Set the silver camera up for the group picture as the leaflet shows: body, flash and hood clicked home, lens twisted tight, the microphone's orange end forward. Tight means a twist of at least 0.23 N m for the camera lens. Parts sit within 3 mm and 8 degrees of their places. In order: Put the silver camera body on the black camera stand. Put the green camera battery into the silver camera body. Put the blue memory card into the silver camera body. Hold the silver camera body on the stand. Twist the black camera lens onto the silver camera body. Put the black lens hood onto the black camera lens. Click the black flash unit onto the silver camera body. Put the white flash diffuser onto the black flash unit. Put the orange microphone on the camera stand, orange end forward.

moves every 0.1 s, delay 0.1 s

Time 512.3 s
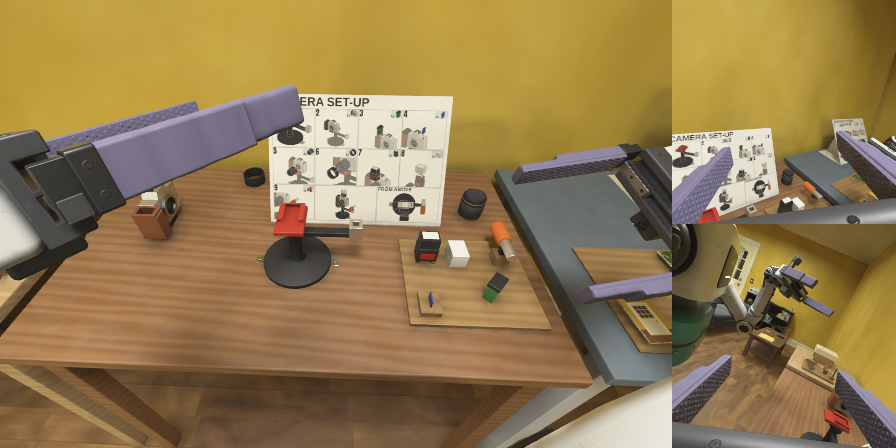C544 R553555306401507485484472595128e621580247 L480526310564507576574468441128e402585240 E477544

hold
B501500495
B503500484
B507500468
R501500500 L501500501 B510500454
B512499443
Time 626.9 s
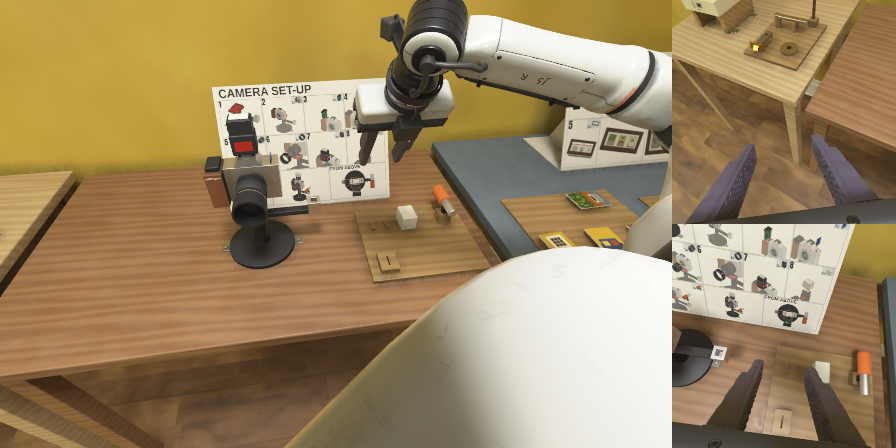C544 R522581377492587549599500517052e599534323 L356591258453574548572500570069e392559153 E456544

R531538512499500499500
R529540512498500500500
R526542512
R521541512499500500500
R516539512498500500500
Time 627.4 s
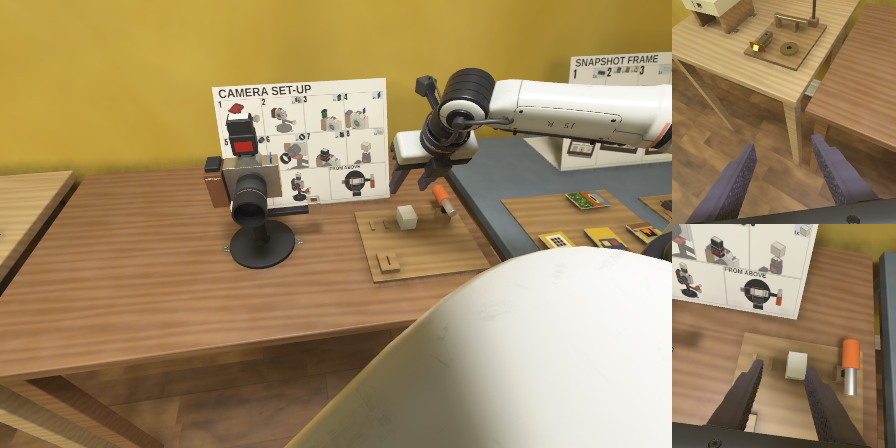C544 R538603384492588547599500517052e608534314 L356591258453574548572500570069e392559153 E456544

R510531511
R504521508
R501510504
R500502501500500500500
hold
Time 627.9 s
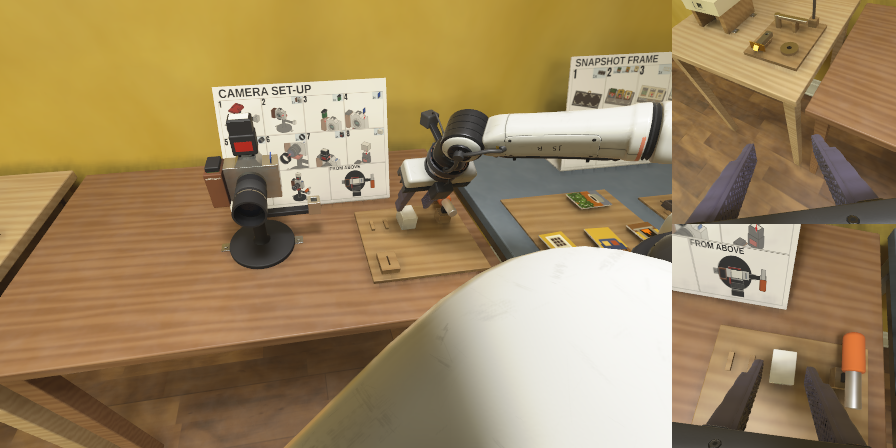C544 R543618389492589545599500517052e606535316 L356591258453574548572500570069e392559153 E456544

hold
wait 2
R499511504
R498521509500499500500
R498523511
R498520510
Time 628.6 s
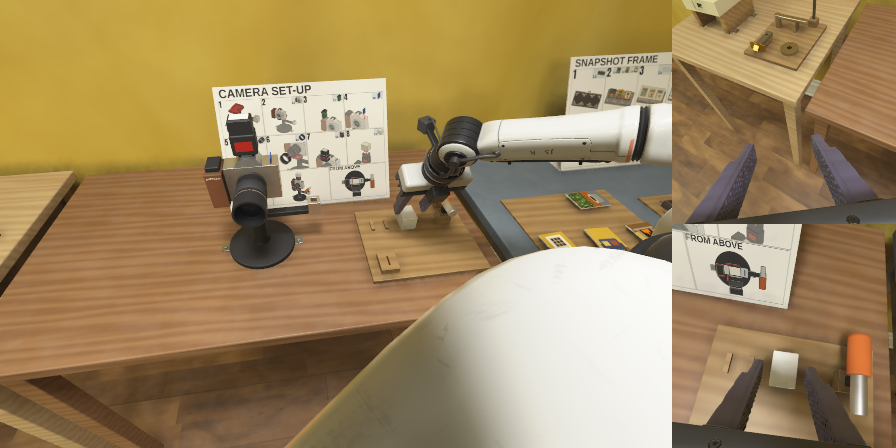C544 R543623391492589545598500518052e604535318 L356591258453574548572500570069e392559153 E456544

R499515508
R499510505500500500495
R500506502
R500503501
hold
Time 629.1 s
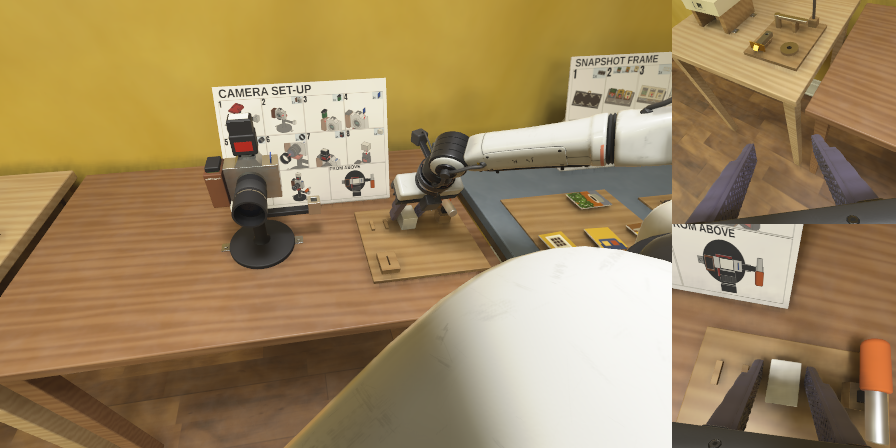C544 R542630394492589544598500518052e600537322 L356591258453574548572500570069e392559153 E456544

hold
R500499500500500500495
hold
R500500500500500500495
R500500500
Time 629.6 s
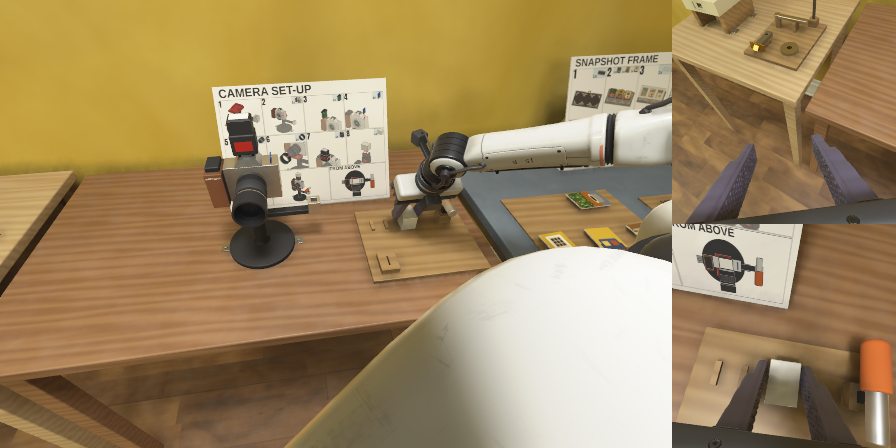C544 R542630394492589544598500518042e600537322 L356591258453574548572500570069e392559153 E456544

R500500500500500500495
hold
R499498500500499500495
R498486500500495500500
R495472499500491500500
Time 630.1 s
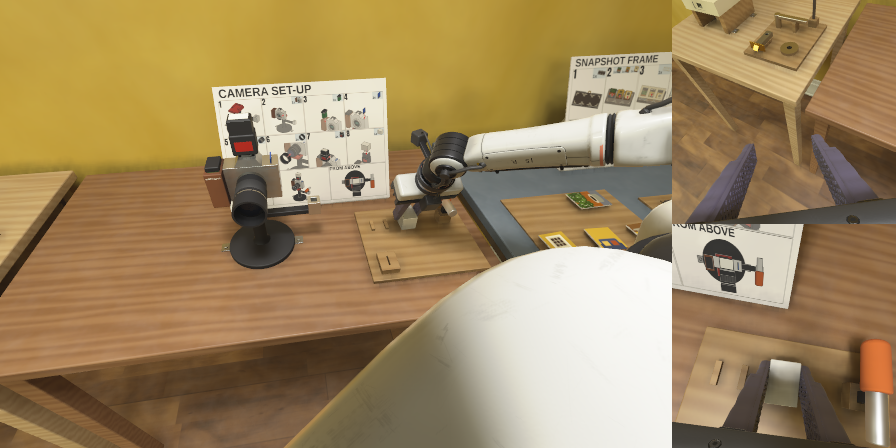C544 R542630394492589544598500518035e600537322 L356591258453574548572500570069e392559153 E456544

R489461498500487500500
R483455497500484500500
R479453497500484500500
R476453496500485500500
R474454495499486500500
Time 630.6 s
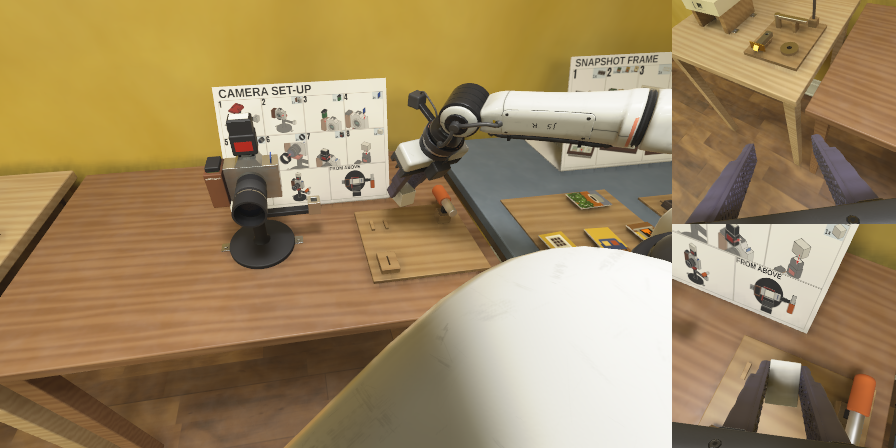C544 R535608393480589541591500542035e604535318 L356591258453574548572500570069e392559153 E456544

R472456495499487500500
R470457496500488500500
R469457495500488500500
R468458494500488500500
R467459494500488500500e478493518 Le500500500
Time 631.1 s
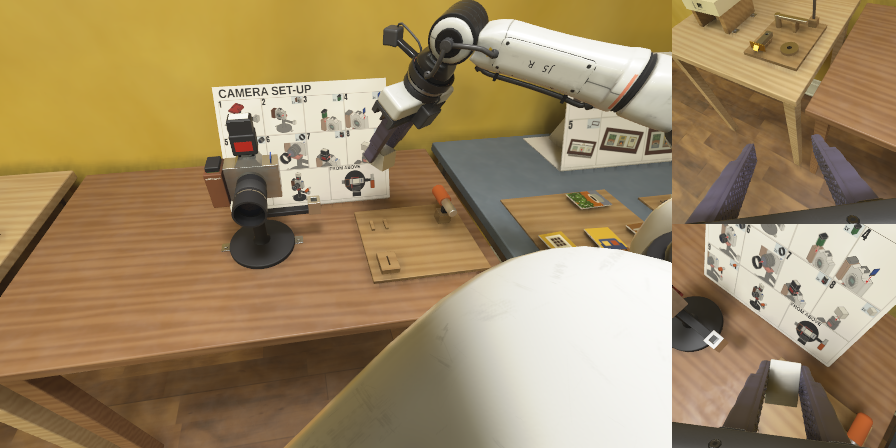C544 R519583390471589534577500564035e599534323 L356591258453574548572500570069e392559153 E456544

R466460494500488500500
R464460494500488500500
R463463493500487500500
R462463493500487501500
R460465492500486501500
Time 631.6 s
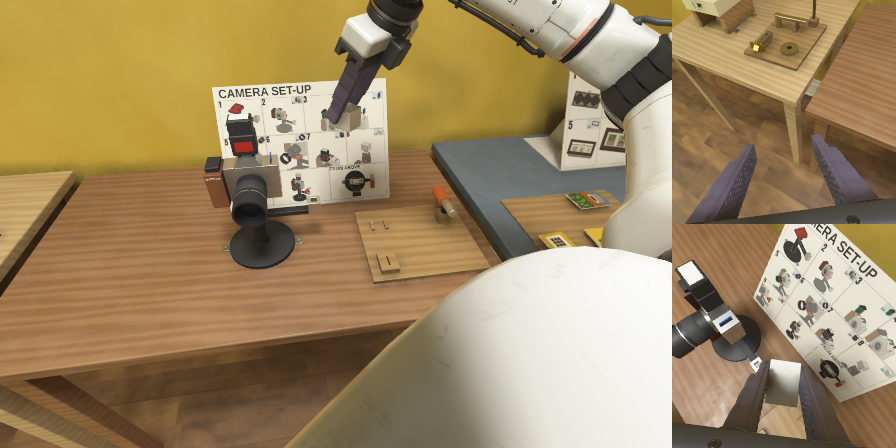C544 R499561387464589526559500581035e584530334 L356591258453574548572500570069e392560153 E456544

R459467491501486500500
R457470491501485500500
R456474491500483500500
R458479491500483500500
R461486490501483501500
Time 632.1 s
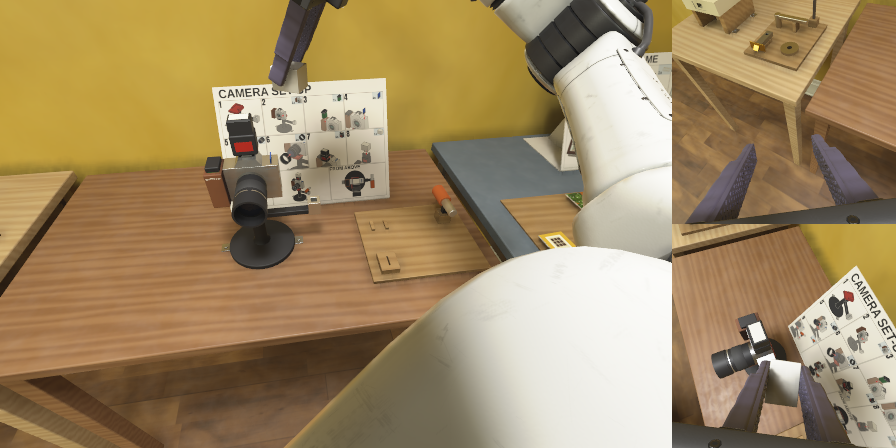C544 R476543382458589514533501594035e561521341 L356591258453574548572500570069e392560153 E456544

R465494491501482501500
R471501493500482501500
R478510494500482500500
R485516495500483500500
R492519496500488501500
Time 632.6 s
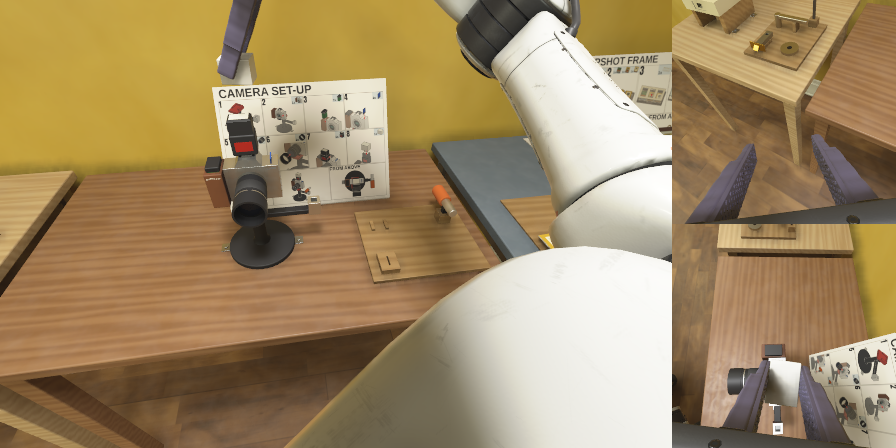C544 R458542377455589498498501600035e543518341 L356591258453574548572500570069e392560153 E456544

R497519498500493501500e503507502
R500512500500496500500
hold
hold
hold
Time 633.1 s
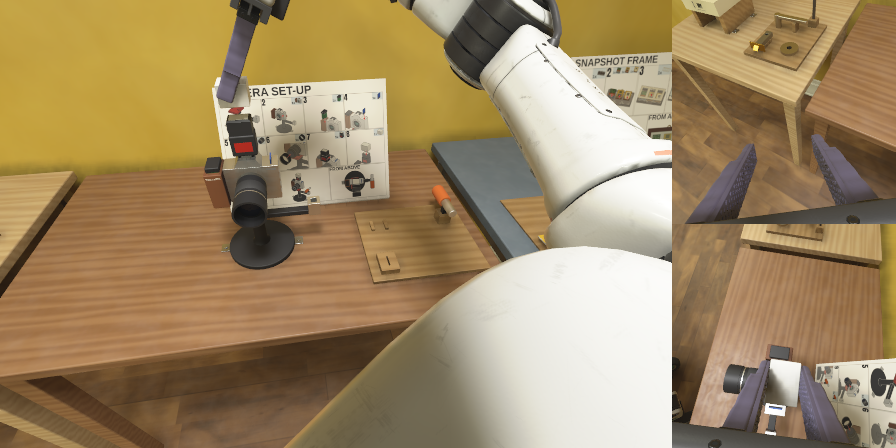C544 R456549376455589492484501599035e542521342 L356591258453574548572500570069e392560153 E456544

R500508500501501500500
R499515499
R500514500
R500509500
R500506500
